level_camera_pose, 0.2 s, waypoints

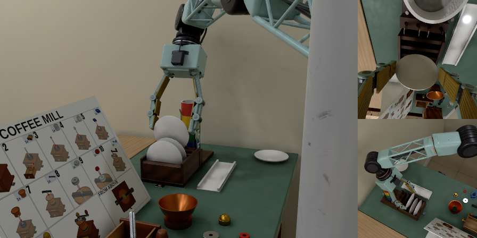R -21 303 1115, -17 88 -45, 93 0 -36, 107. Base. Camera 454, 0 25 97, 100 1 0
R495576529483588455593500464107 B500500500

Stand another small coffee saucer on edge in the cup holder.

R495580529482588455593500464097
